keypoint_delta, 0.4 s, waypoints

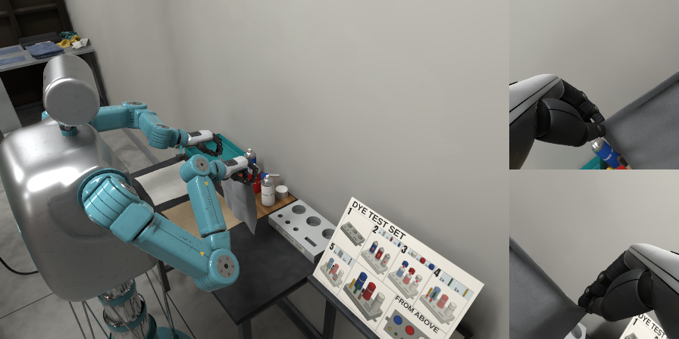R -56 738 991, 34 91 25, 74 -42 53, 0, tips 9 46 123, 21 44 123, 4 58 124. L -174 738 1156, 34 91 24, -74 42 -53, 0, tips 16 -51 123, 21 -65 125, 4 -64 124. Base. Camera 1038, -2 57 82, 100 4 0

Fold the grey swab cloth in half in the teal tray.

R469500544501500500501500500t510529484i497482490m501493496 L471500546499500500499500500t500496499i499504499m500500500
